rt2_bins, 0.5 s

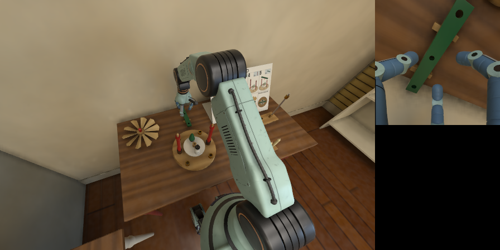R 594 15 76, -1 0 -100, 0 100 0, 60, tips 0 -38 146, 32 19 147, -33 19 146. Base. Camera 41 186 725, 55 -19 -82, -33 -94 0

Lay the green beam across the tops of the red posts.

0 133 125 123 128 128 128 147 128 128 128 128 128 128 128 128 128 128 128 128
